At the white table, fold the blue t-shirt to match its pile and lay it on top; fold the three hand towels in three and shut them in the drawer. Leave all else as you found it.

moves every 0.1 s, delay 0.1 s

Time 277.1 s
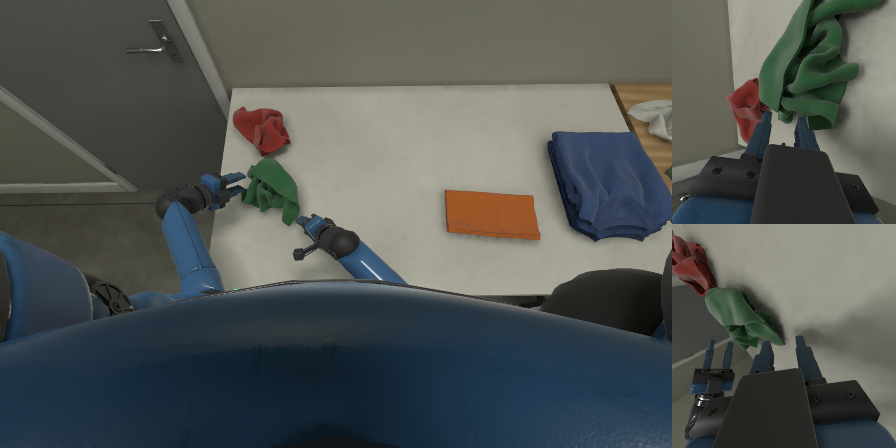C569 R479707334450571550551571451033e562647248 L431700368549559564475580445035e443646264 E500569

hold
hold
hold
L501499500
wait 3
L500501501
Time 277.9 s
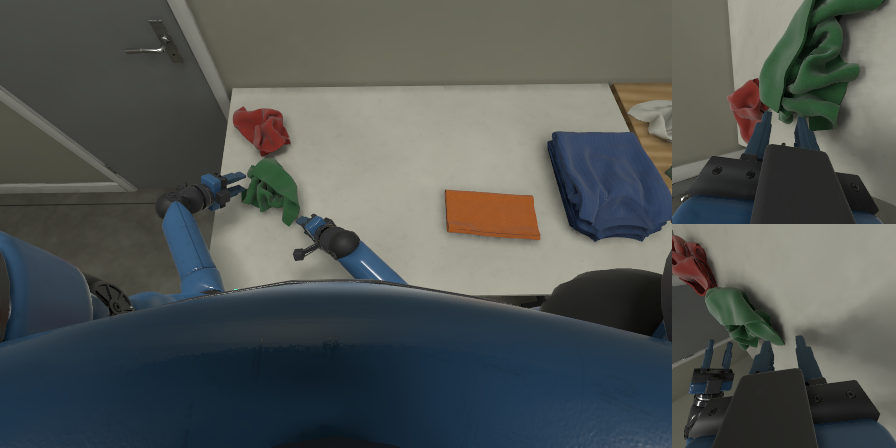C569 R479707334450571550551571451033e562647248 L431700368549559564475580445035e443646264 E500569

L500502504
L501502506
L502503507
L502504508
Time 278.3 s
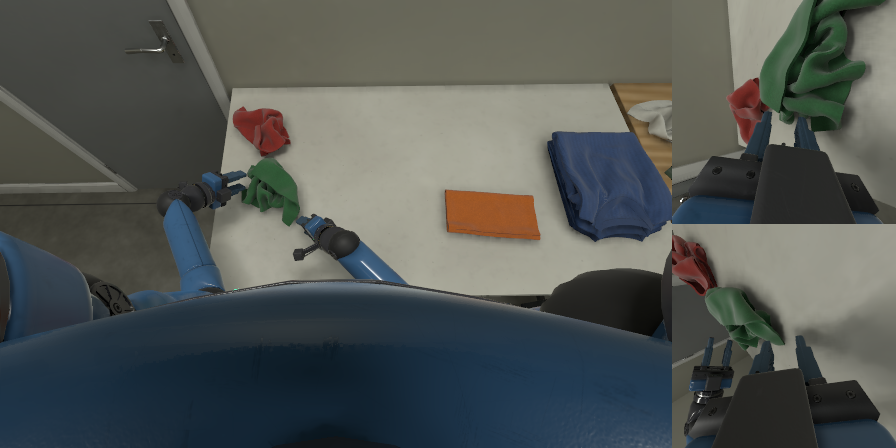C569 R479707334450571550551571451033e562647248 L431701370549559564475580445035e442646266 E500569

L502504508501500499497
L502503508
L503503507500500500500
L503503507
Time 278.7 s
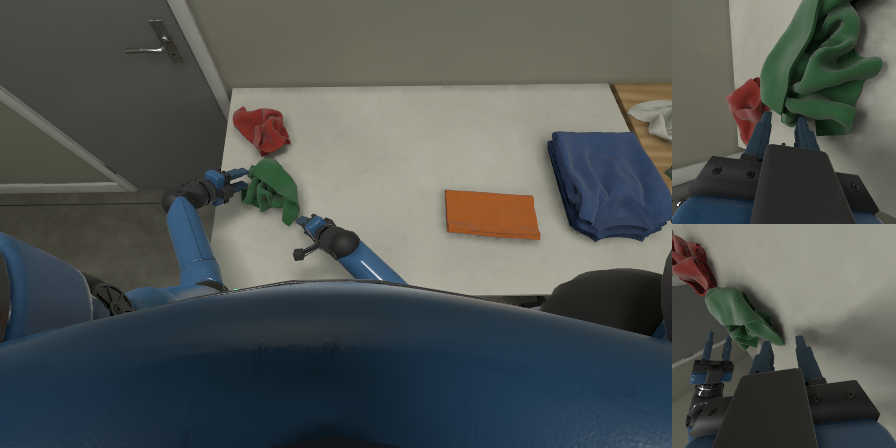C569 R479707334450571550551571451033e562647248 L432703374550558564476581446034e441645269 E500569

L503504507
L503504507
L504504506
L505503506
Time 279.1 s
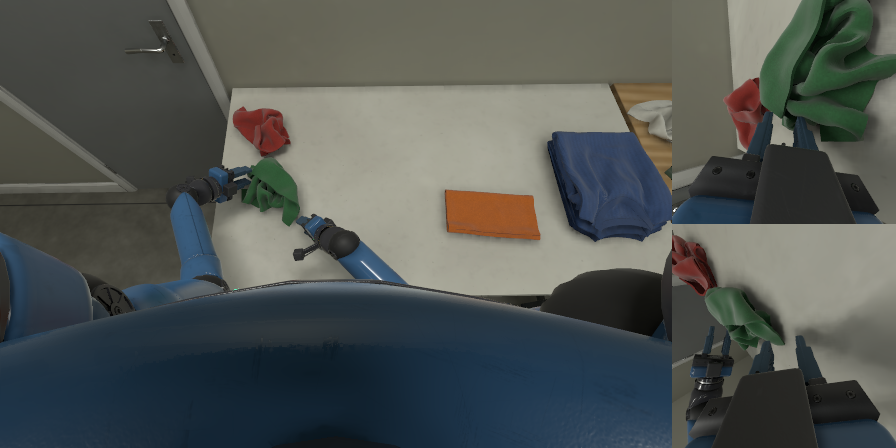C569 R479707334450571550551571451033e562647248 L434705377550558564476580446032e440644272 E500569

L506503507
L505502507
L505500506
L506500506
